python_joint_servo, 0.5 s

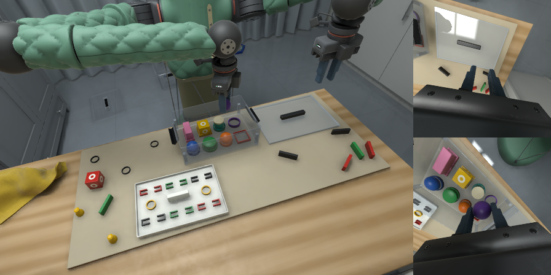R joints 108 32 -97 123 -76 84 -151, 576 3 120, 0 0 -100, -87 49 0, 38. L joints 124 62 -110 123 108 -90 63, 613 301 182, 0 -1 -100, -8 100 -1, 28. Torso joints 443. Camera 1120 -127 587, -66 7 -74, 19 98 -8
right.servo_j([1.883, 0.554, -1.692, 2.147, -1.333, 1.468, -2.633])
right.gripper.move(0.038)
left.servo_j([2.167, 1.089, -1.923, 2.153, 1.886, -1.571, 1.097])
left.gripper.move(0.028)
torso.move(0.443)

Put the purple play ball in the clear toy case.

right.servo_j([1.804, 0.484, -1.738, 2.150, -1.436, 1.406, -2.638])
right.gripper.move(0.033)
left.servo_j([2.168, 1.088, -1.923, 2.154, 1.887, -1.571, 1.098])
